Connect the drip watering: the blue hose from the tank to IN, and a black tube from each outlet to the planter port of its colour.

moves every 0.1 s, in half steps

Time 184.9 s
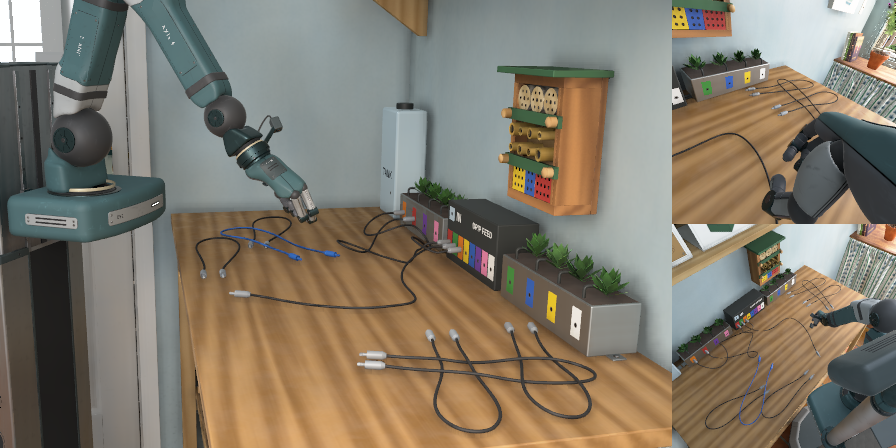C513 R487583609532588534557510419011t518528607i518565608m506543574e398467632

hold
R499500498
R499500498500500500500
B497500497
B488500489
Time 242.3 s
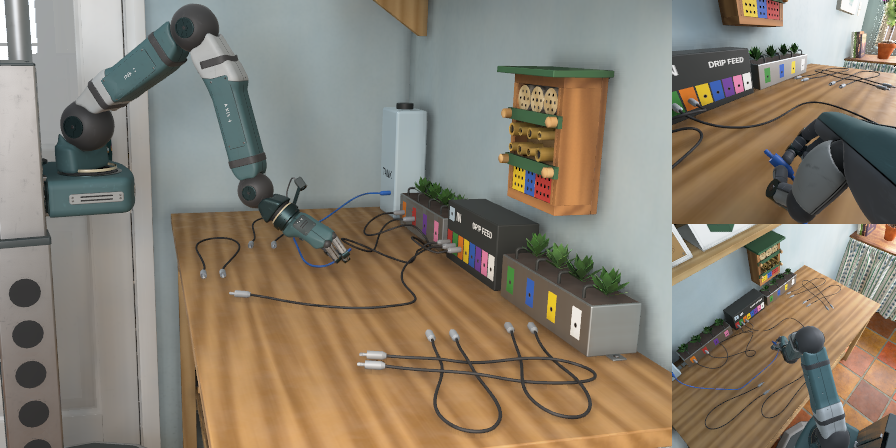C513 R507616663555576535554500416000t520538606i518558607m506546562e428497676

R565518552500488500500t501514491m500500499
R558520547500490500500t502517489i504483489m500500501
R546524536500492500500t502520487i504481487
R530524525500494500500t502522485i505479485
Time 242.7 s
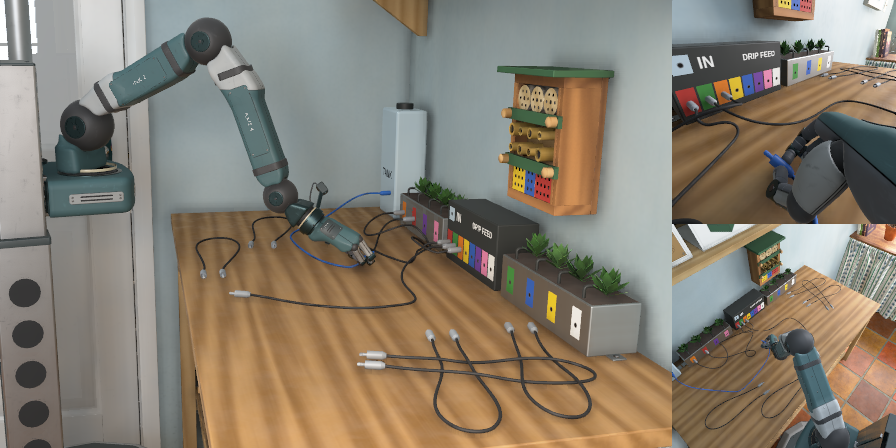C513 R519620672552576540561500420000t520538606i518558607m506546562e434504681

R515516514t502519488i504482488
R506506505t501515491i503485490m500500499
Rt501513493i503486492
Rt502516491i504484490
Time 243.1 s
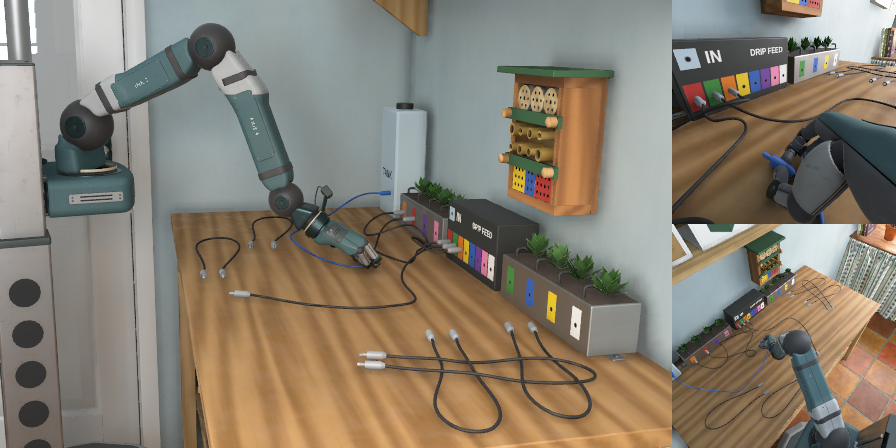C513 R521622674551576540562500421000t519538606i519559608m506546561e436506681

Rt501513493i502486492m500500501
Rt500505498i501495498m500500501
Rt500499500i500501500
Rt500497501i499503500
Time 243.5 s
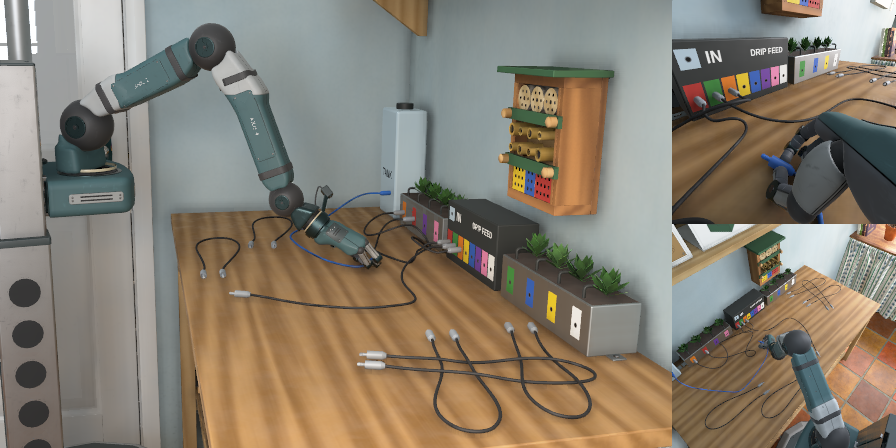C513 R521622674551576540562500421001t519537606i519559608m506546562e436506681

Rt500495501i499505500
Rt498483500i498517499m500499505
Rt496479501i497520499m500499506
Rt496485501i497518499m500498508
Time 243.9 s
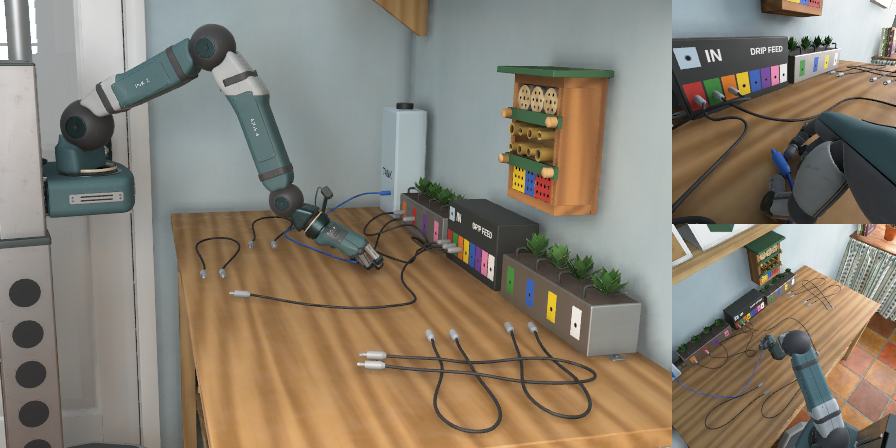C513 R521623674551576540562500421015t519527607i518569608m506545564e436506681

Rt497491501i498512499m500499507
Rt498496500i498506499
R498500501t498496500m500500504
R498486501t498497499i500498500
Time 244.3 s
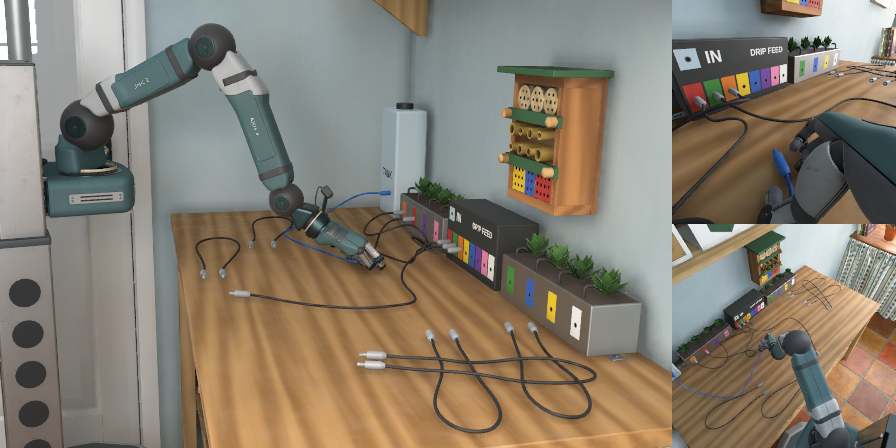C513 R521622674551576540562500421034t516515607i515585606m506544573e436506681

R498468497i500495501
R491454491500502500500t500500499i501494501
R485452489t501501500
R483460487500502500500
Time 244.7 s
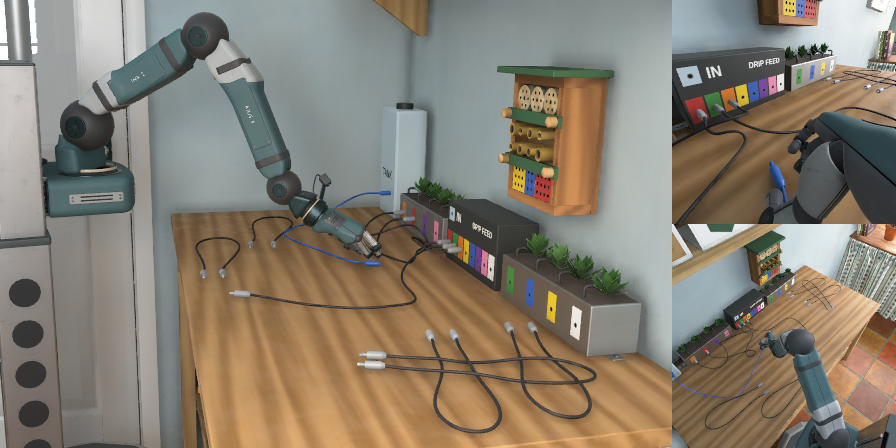C513 R520615673552576540561500421032t515514607i516580607m506544574e431499682

R487468489500502500500
R493482493
hold
hold
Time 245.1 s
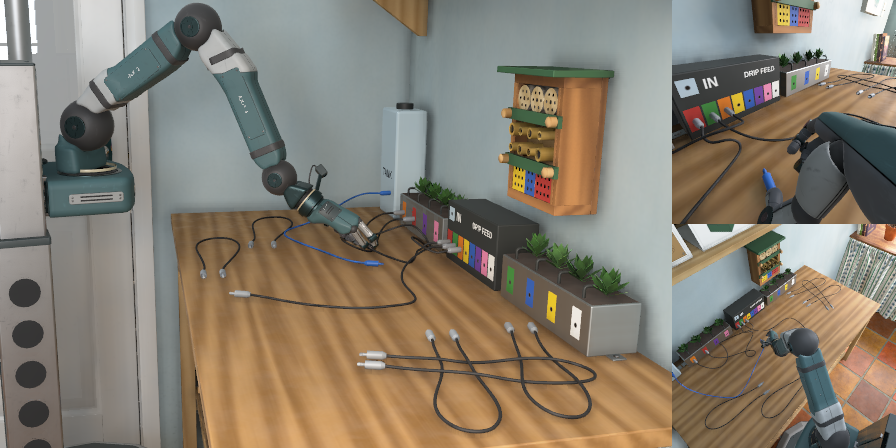C513 R518610671552576539560500420031t516515607i516579607m506544574e429496681

hold
R488480511511506505500t501512499i501488500
R475460523522512514500
R457452536536522526500i501488500
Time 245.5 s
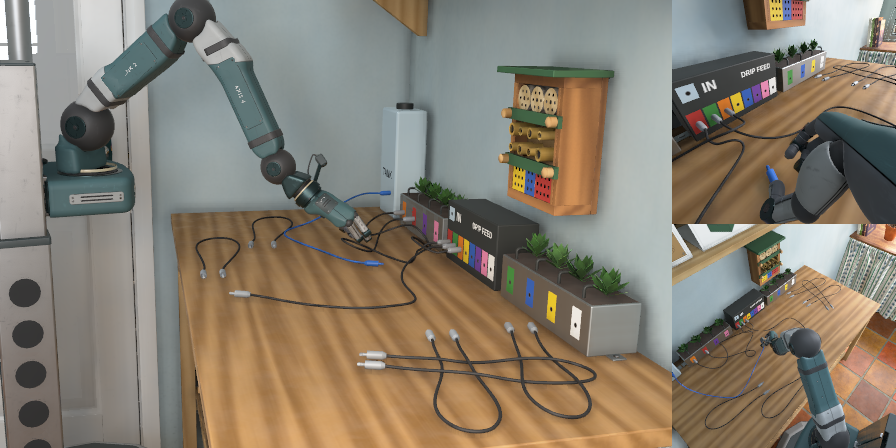C513 R514605674550575544555512417017t517524607i517569607m506544574e425492683

R447456546546532536500t501507499i500495500
R443468551549540544500t500497499i500498499
R440480553545546549500t501505497i502491495m500500498
R440492553540550552500t500499500i500499500m499500500
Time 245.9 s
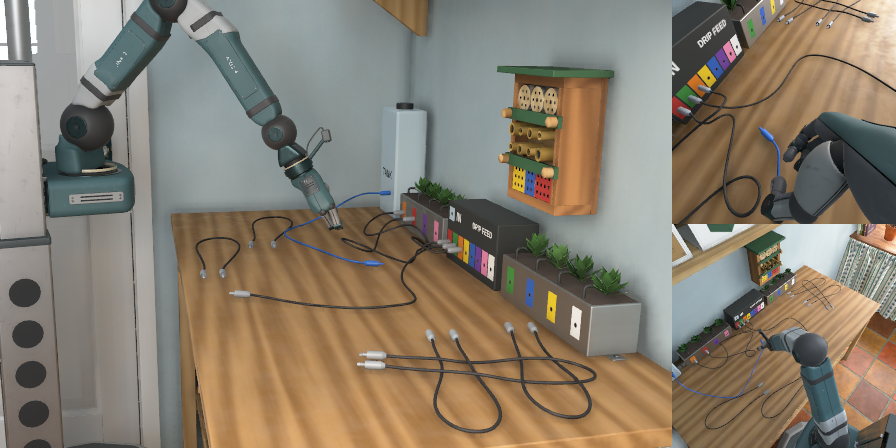C513 R502599685542572555518552417010t517528605i518562605m506544573e415481688

R439500556534554554500t501501501
R440502558526556557500t500500501i500500502m500500501
R440504558518558559500t501510496i502490496m500500498
R440504558509558560500t500503499i500497499m501500500
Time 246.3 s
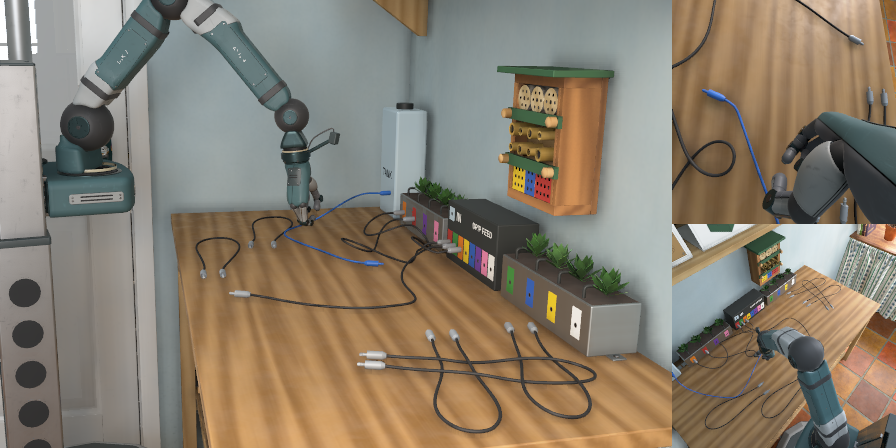C513 R490599695536577553470563429008t518530605i519561606m506543574e413480693

R440504558499556560500t500500501i499504501m500500501
R440506558490554559500
R441512555481550556500i499505502
R441524552476542552500
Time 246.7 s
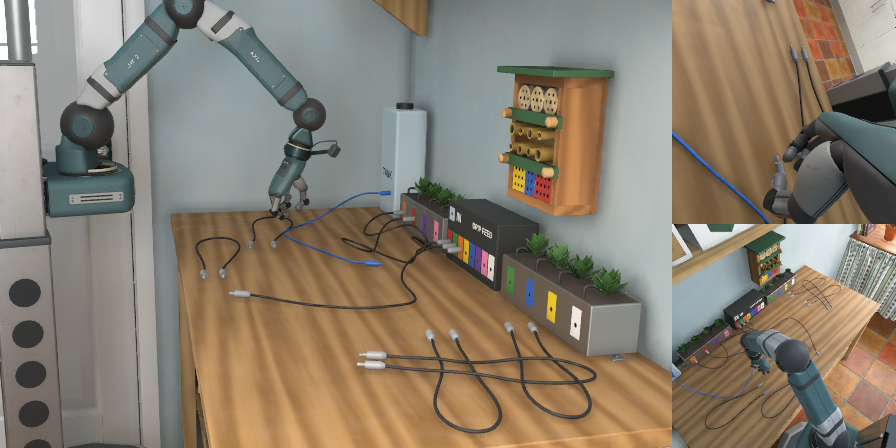C513 R475602707517593533420533450009t518530606i518564607m506543574e419485700

R446534548471534545500t500499500
R453544541474524536500
R462550532480514524500
R470548524484508516500
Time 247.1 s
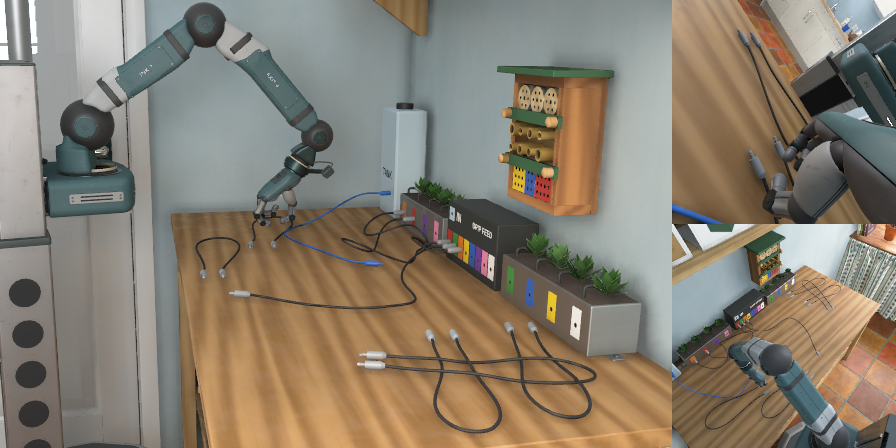C513 R465611715499599515408505460010t518529606i518564608m506543574e428494708

R477540519488506511500
R485524510
R495508503498500501500
hold
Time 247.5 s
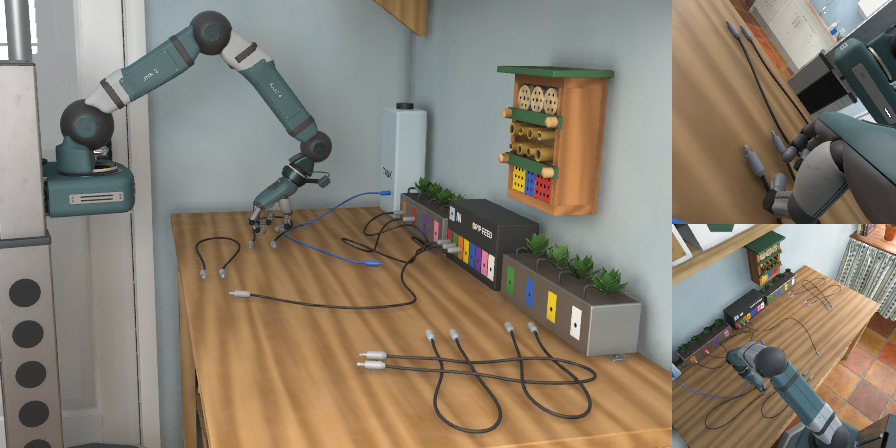C513 R463615717496599511408500462010t518529606i518564608m506543574e430499712

hold
R507516485501504502500
R513532473501506502500
R512540479501506502500
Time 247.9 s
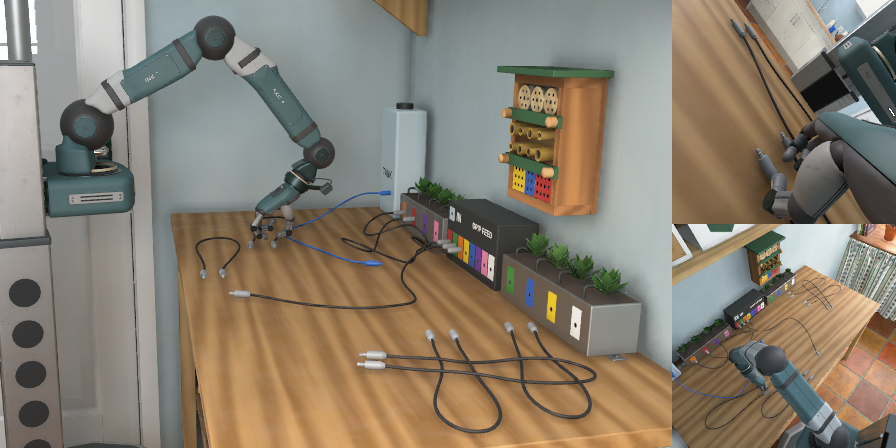C513 R465619714495599512407500465010t518529606i518564608m506543574e433501710

R506536491
R502522499
hold
hold
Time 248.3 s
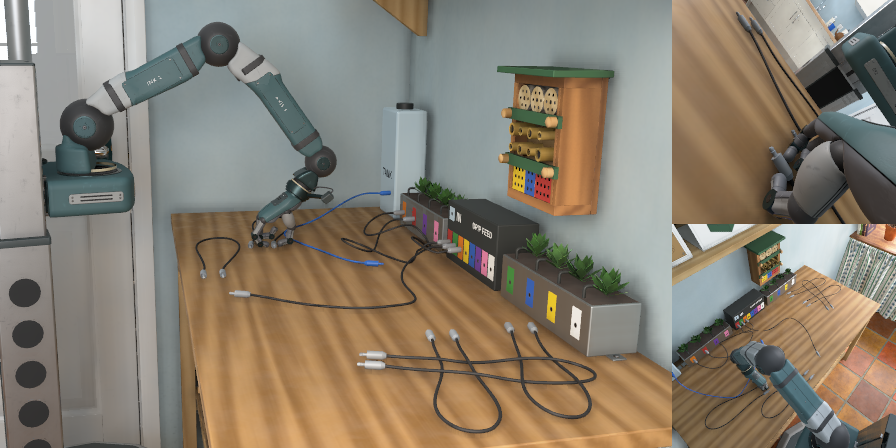C513 R465623713495599512406499465009t518529606i518564607m506543574e435505709

hold
Rt500505500i500496501
hold
hold
Ri500496501
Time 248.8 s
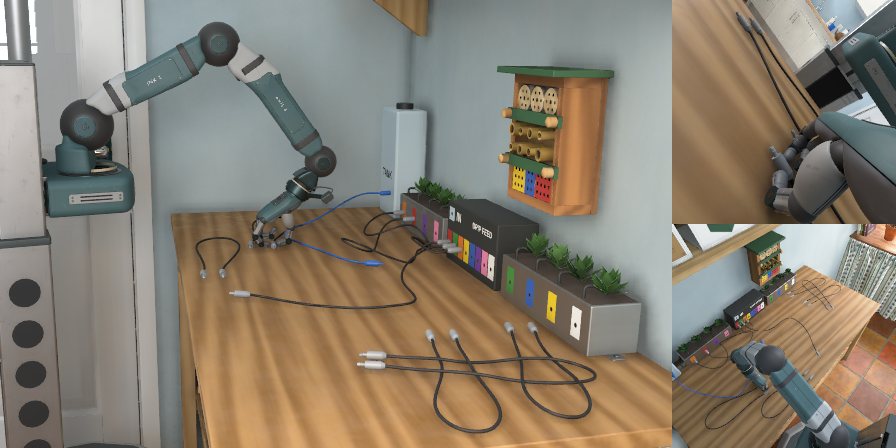C513 R465623713495599511406499465004t518534606i518561607m506543574e435505709

Ri500496501
Rt500497500i500500501
Rt500501498i500497498m500500499
Rt501506496i501494496m500500497
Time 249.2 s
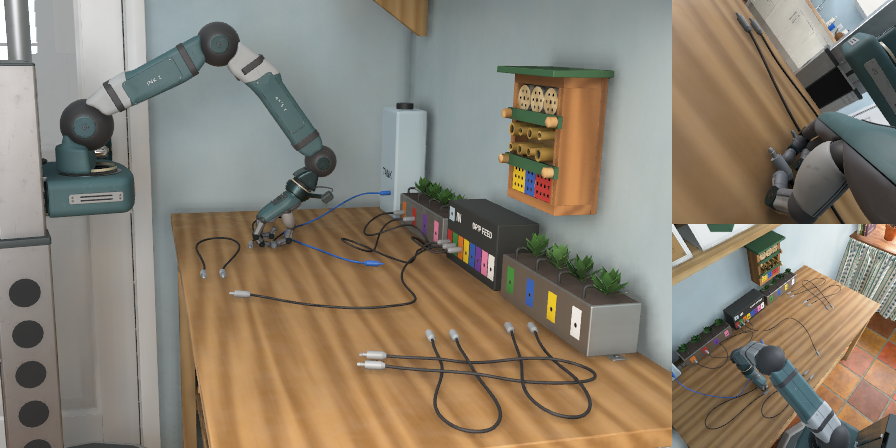C513 R465623713495599511406499465004t517533606i518560607m506543574e435505709

R500502500502498499500t501511495i502490495
R500498500510490493500t501509496m500500497
R500492500521478488500i501492497m500500497
R500486497529466482500t501508497m500500497
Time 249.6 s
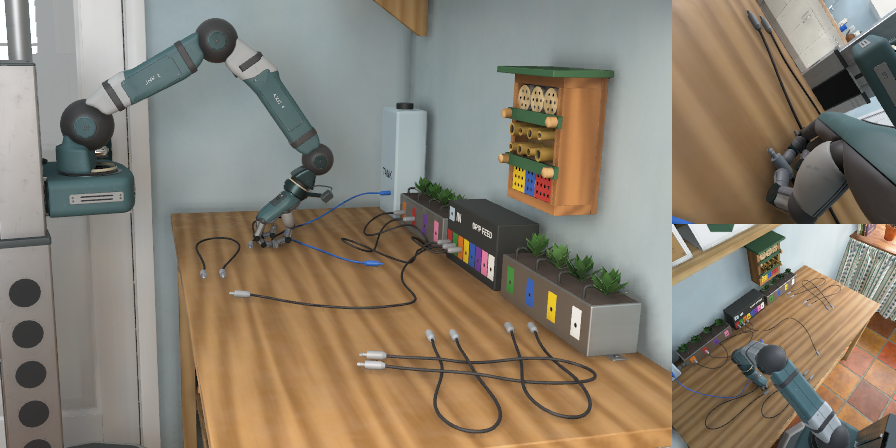C513 R465623713498599516408504461000t518535605i519558606m506543571e433502709

R500484497532458479500t501509496i501491496m500500497
R500484497531452475500i502491496m500500497
R502484499530450473500
R502484499529446472500m500500497
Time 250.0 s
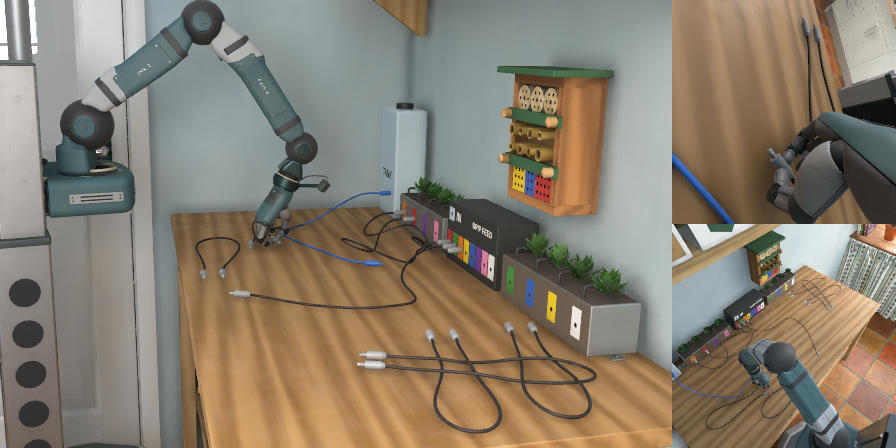C513 R466619714505591541430532436000t518536605i519558607m506544567e426492705

R502486499523444471500
R502490499521444470500i501491495m500500497
R504492499516444471500
R504494499513442471500
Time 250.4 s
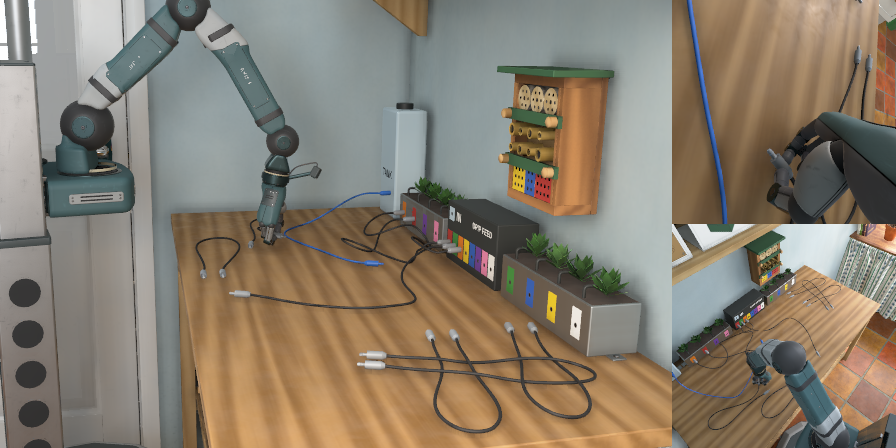C513 R466617714503583556469554422000t517536605i519558607m506544564e419485702

R504496499509442469500m500501499
R503498500505442469500
R503500500502442469500
R504502499499442468500
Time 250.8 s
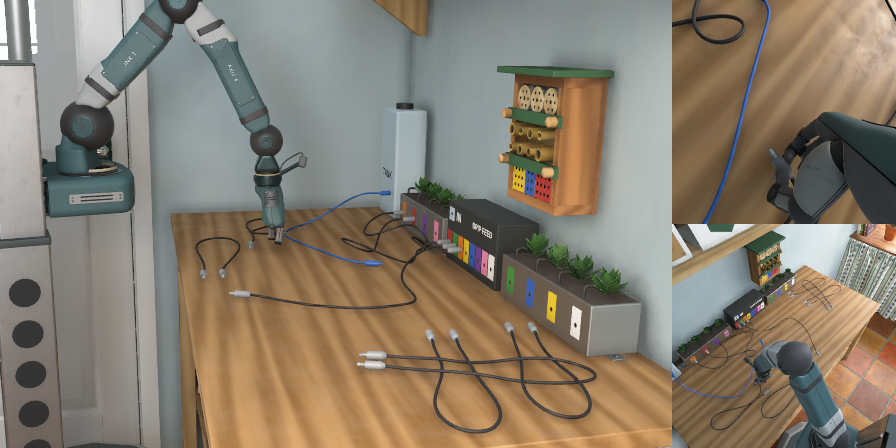C513 R467616714496580560516560421000t517536605i519558607m506544563e415482701

R504506499495442469500
R504508499492442469500
R504508499489442468500
R504510499485442469500
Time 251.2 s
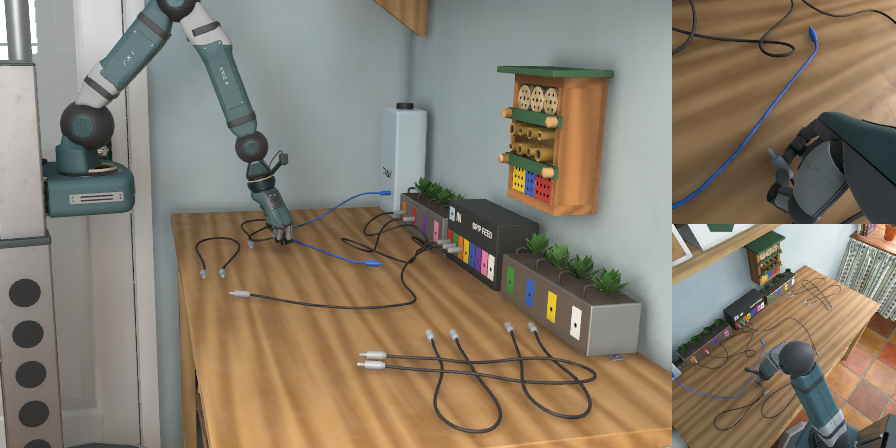C513 R467617714491584554554550432000t517536605i519558607m506544563e414481700

R504512502482444468500
R504514502479446468500
R501516502477448468500
R501516502476452470500
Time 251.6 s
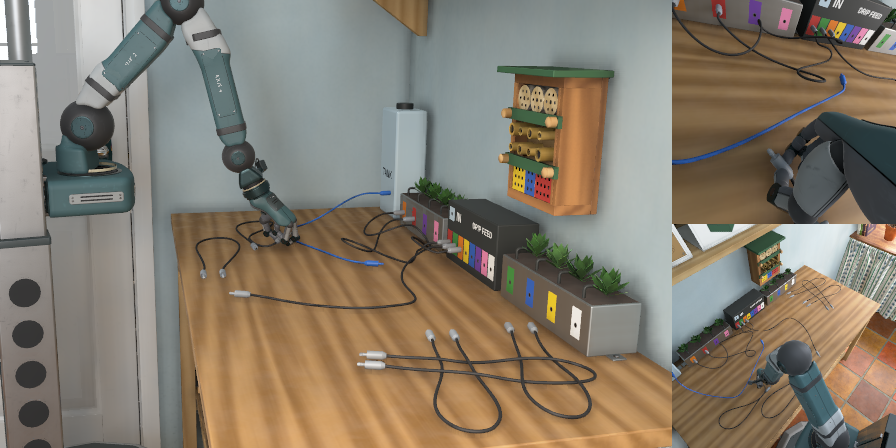C513 R468621713493593536589522460000t517536605i519558607m506544563e417483700

R501514502477456472500
R500514503481464477500
R500510503484474482500
R500506503491486491500
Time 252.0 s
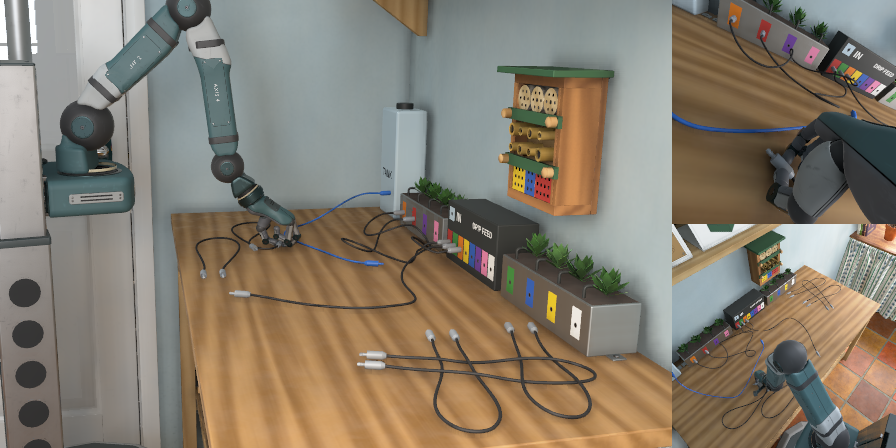C513 R469623713502598521598502483000t518536605i519557607m506544563e420486701

hold
R501506502500500500500
hold
hold
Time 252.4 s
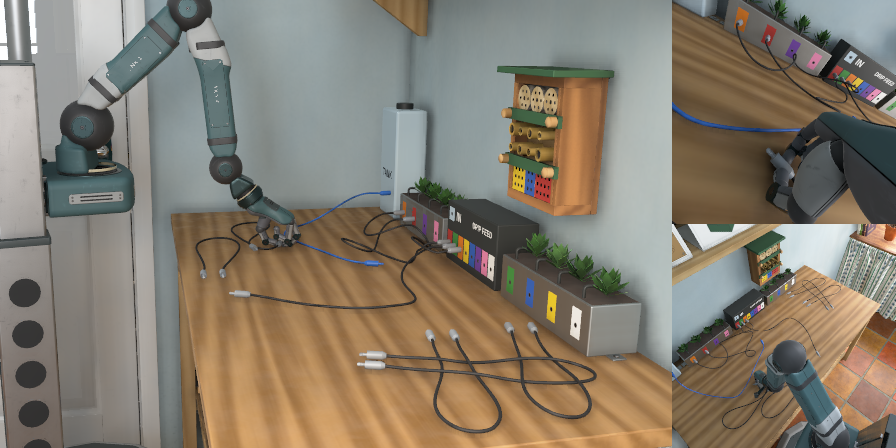C513 R469623713503598519599500485001t518535605i519557607m506544563e421486701

R498506501510512497500
R498506501521526492500t500507498i501493497m500501500
R498506501532536487500t500505499i501494498
R498506501540542484500t500504500i500495498
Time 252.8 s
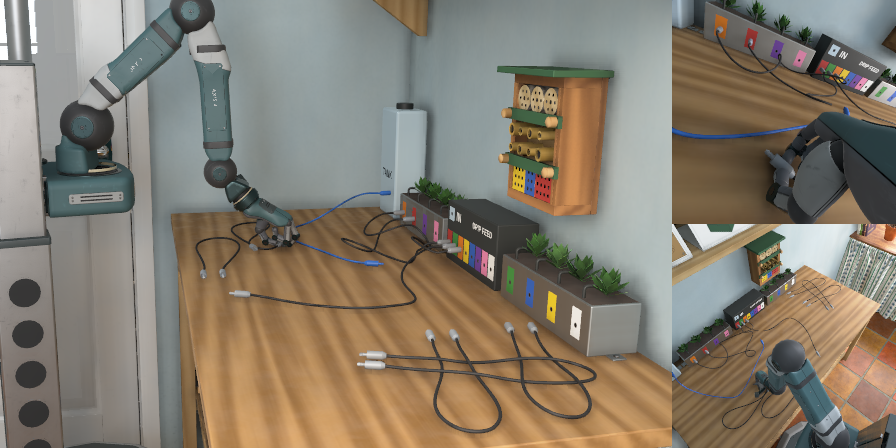C513 R469623713510596528597498474001t518535605i519557607m506545563e423488701

R498508501545542477500t501503500i501496498
R497508500547540473500
R497508500546534472500t500502500
R500508500542528470500i500496498
